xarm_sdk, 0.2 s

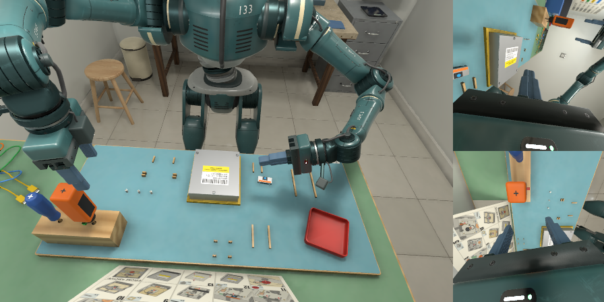R 579 -238 295, 0 1 -100, -98 -22 0, 68. L 444 132 171, 1 -94 -33, -1 -33 94, 0. Base. Camera 827 26 662, -64 1 -77, -4 100 4
right.set_servo_cartesian([579.5, -237.9, 295.3, -179.8, 0.4, -77.5])
right.set_gripper_position(523)
left.set_servo_cartesian([443.5, 131.7, 171.0, 109.4, -0.6, 0.1])
left.set_gripper_position(0)
base.move(0.0, 0.0, 0.0)

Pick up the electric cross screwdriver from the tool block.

right.set_servo_cartesian([599.4, -264.7, 285.3, -179.4, -0.1, -87.0])
left.set_servo_cartesian([443.4, 131.8, 170.9, 109.4, -0.6, 0.1])
left.set_gripper_position(3)
base.move(-0.2, 0.0, 0.0)
